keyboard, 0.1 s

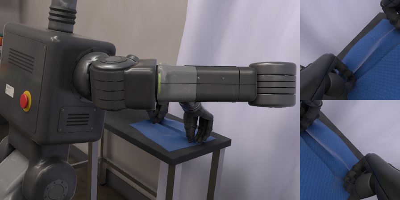R 167 430 1065, 0 100 0, 60 -1 80, 0, tips 16 37 123, 21 50 125, 5 52 125, -12 47 122, -28 49 109. L 50 430 1207, 1 100 0, -88 1 -48, 0, tips 14 -42 122, 21 -50 125, 4 -65 125, -13 -52 121, -28 -54 109. Base. Camera 445, 2 28 96, 100 -7 0

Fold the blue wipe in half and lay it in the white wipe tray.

R> r2 L> r2 x1
